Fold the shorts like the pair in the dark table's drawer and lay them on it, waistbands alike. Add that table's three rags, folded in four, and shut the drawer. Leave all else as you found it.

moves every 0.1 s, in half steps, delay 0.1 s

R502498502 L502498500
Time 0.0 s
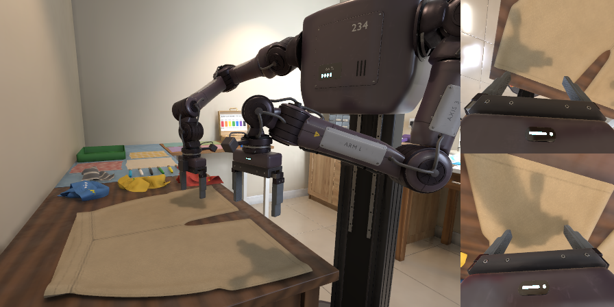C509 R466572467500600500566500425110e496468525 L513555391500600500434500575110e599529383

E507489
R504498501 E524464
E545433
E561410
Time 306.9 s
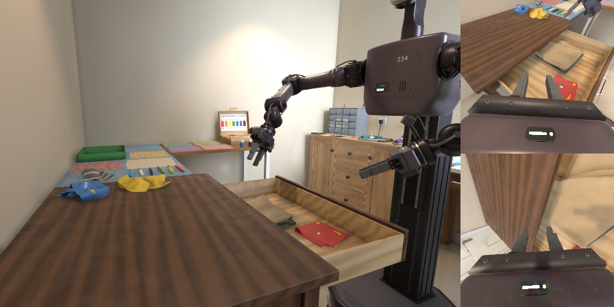C509 R519551500455575452551566555037e580468597 L589542423421546540547504588036e699533438

R493498501498498504500 L507490503512498503500e511496494
Le502498496
hold
L502498501
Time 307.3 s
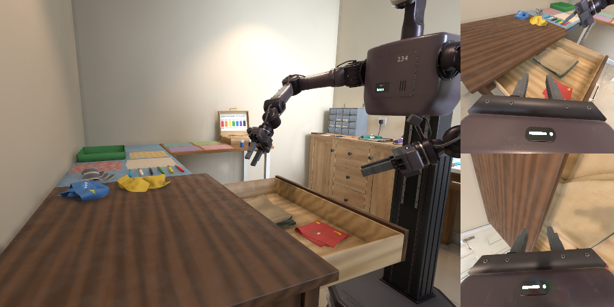C509 R518551500455574451550567555040e580468597 L590541423420543542546500589036e701532437

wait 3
B501499500
B504495500
B509489500
B514482500
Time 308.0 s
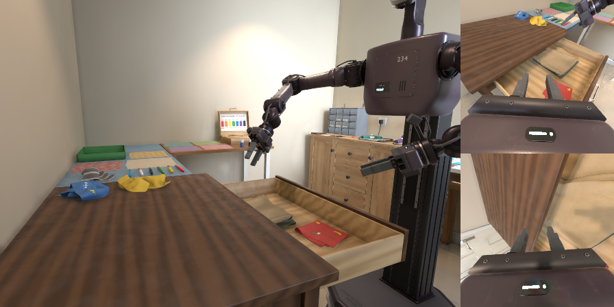C509 R517550500455574451550567555040e578468598 L589541424420542542546500589036e698532439

B519475499
B524469499
B528464499
R501498503 B531460499
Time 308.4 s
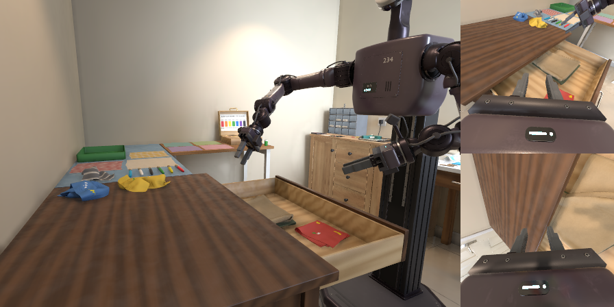C509 R503551508455574451550567555040e563468607 L575541432420543542546500589036e683532447

B534456499
B537453499
B539450499
B541448499
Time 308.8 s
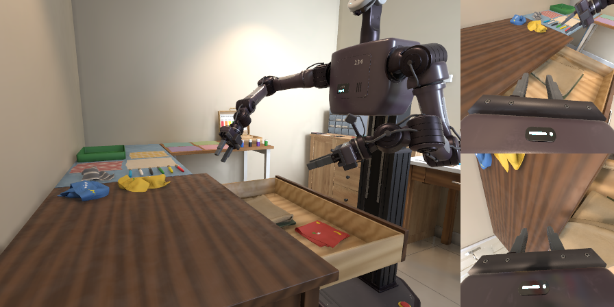C509 R481551521454574451550567555040e540468620 L552541444420543542546500589036e660532460

B542446499
B542446499
B541447499
B540448499
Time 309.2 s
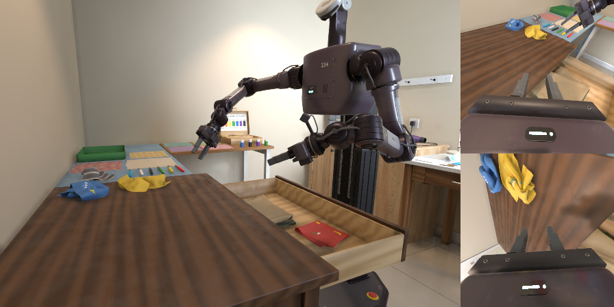C509 R454551537454574451550567555040e514468635 L525541460420543542547500588036e633532475

B538450499
B536454499
B534458499
B530461499
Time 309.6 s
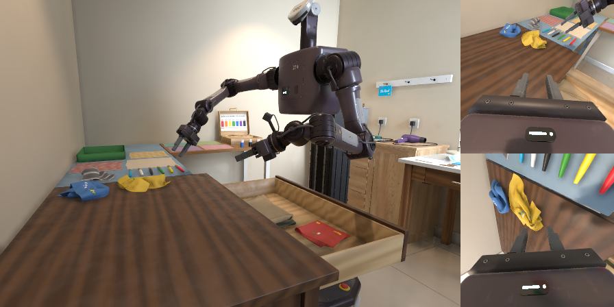C509 R428551553454574451551567554040e491468649 L498541476420543543547500588036e610532488

B526466500
B522472500
B518478499
B513484499
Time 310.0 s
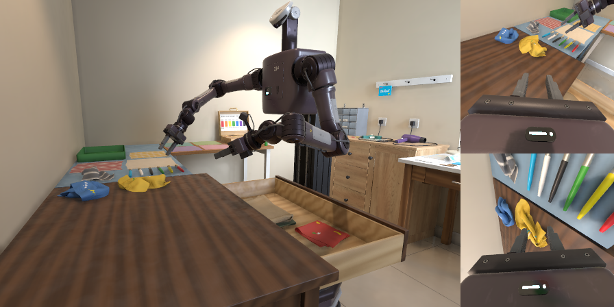C509 R414551561454574451551567554040e477468658 L485541483420543543547500588036e595532496

B507490500
hold
hold
hold
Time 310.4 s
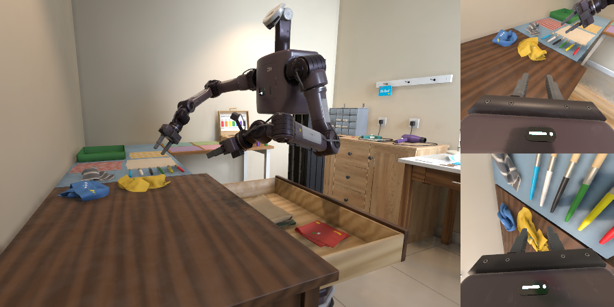C509 R411551563454574451551567554040e474468659 L481541486420543543547500588036e593532498

hold
hold
hold
hold
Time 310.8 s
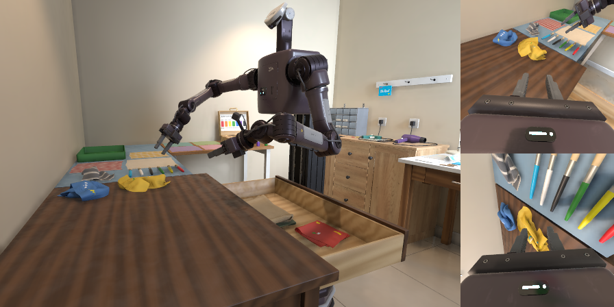C509 R411551563454574451551567554040e474468659 L481541485420543543547500588036e593532498

hold
hold
hold
R500498500503496503500
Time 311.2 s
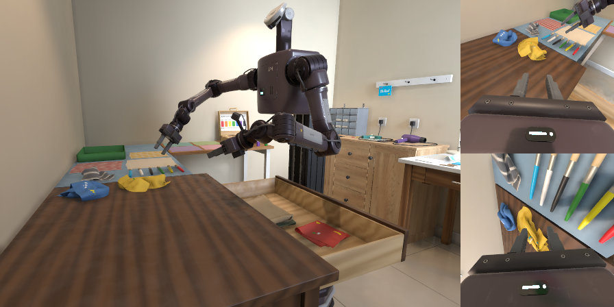C509 R411551563454574451551567554040e474468659 L481541485420543543547500588036e593532498

R498498499504492506500
R497498497506488511500
R495500496507482514500
R493500495509480515500
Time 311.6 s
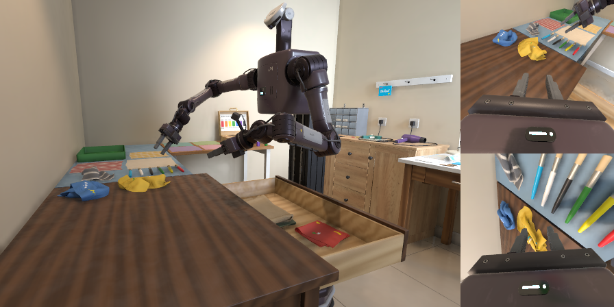C509 R410551563453573451542567561040e474468659 L481541485420543543547500588036e593532498

R490498494511480515500
R490500492511480515500
R490502492510480517500
R490502492510480517500
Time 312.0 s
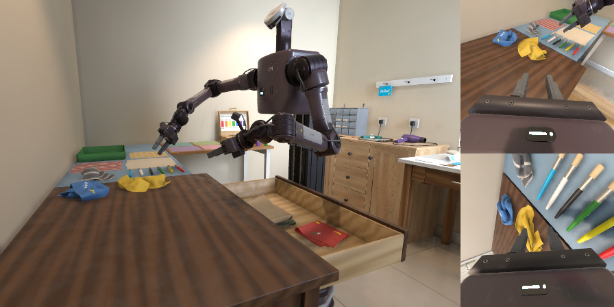C509 R407551561453572449524566571040e473468657 L481541485420543543547500588036e593532498

R489502491509478515500
R489504491509478515500
R487506490510480517500
R487506488510480517500
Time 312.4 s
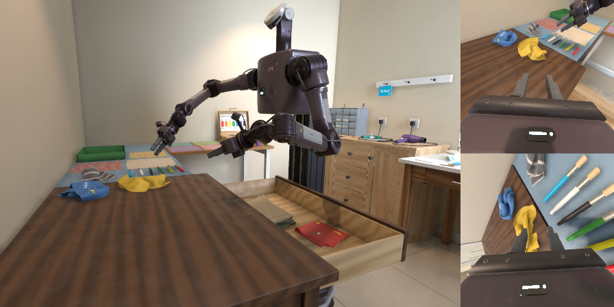C509 R404553559453570447503562579040e471468654 L481541485420543543547500588036e593532498

R487506488511480515500
R487506490511480515500
R486506488508480516500
R484506487508480516500
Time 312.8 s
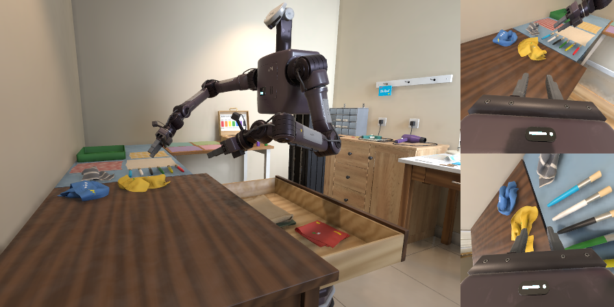C509 R401554556452569445483554582040e469469650 L481541485420543543547500588036e593532498

R486508486511478515500e486498471
R486508488511480515500e486496471
R484508485510480517497
R484510485510480517500
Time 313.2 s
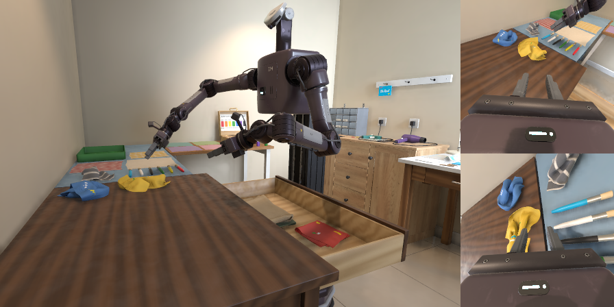C509 R397556553453568443464544582040e467469645 L481541485420543543547500588036e593532498

R483510484510480517500
R484512487511478515500
R484510485509478515500
R483510484508480516500
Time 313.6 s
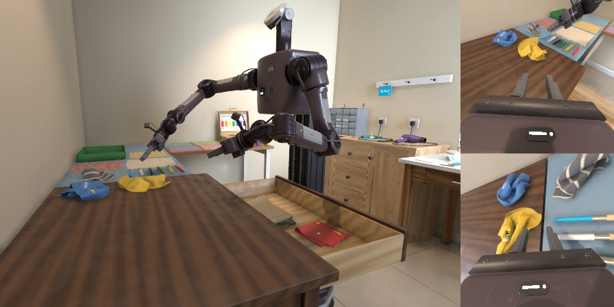C509 R393559550455567441446532578037e465470638 L481541485420543543547500588036e593532498

R483512484510480517500
R483512484511480515500
R483514482509480515500
R480522479509482515500
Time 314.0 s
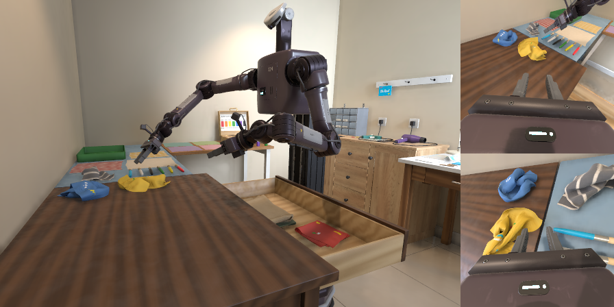C509 R388562546456566439431519570037e463472631 L481541485420543543547500588036e593532498

R477528476509482515500
R479532472509482515500
R479532472509484515500
R484526476506488511500
